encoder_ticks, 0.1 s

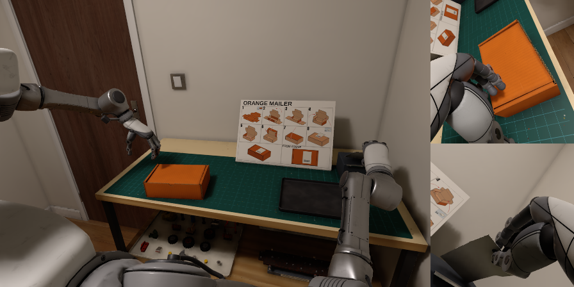R joints 33 40 8 70 51 -9 -23, 843 -613 995, 88 -16 -44, 45 2 89, 0, tips 18 46 133, 25 60 134, 7 58 135, -11 53 130. L joints 107 56 -125 70 -23 54 109, 704 218 997, -5 17 -99, -26 95 17, 81, tips 11 -2 134, 25 -100 136, 7 -100 135, -11 -101 132. Torso joints 655. Base. Camera -42 -355 1419, 86 30 -41, 29 -95 -7
2424,2500,2140,2840,2627,1941,1783,0,18,46,133,25,60,134,7,58,135,-11,53,130,3261,2686,627,2841,1782,2666,3284,81,11,-2,134,25,-100,136,7,-100,135,-11,-101,132,655,0,0,2048

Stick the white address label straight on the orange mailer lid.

2424,2499,2142,2843,2627,1943,1784,0,19,55,129,24,54,132,6,53,133,-11,52,130,3262,2687,627,2842,1781,2665,3284,81,10,-2,134,25,-99,136,6,-100,135,-11,-101,132,655,0,0,2048
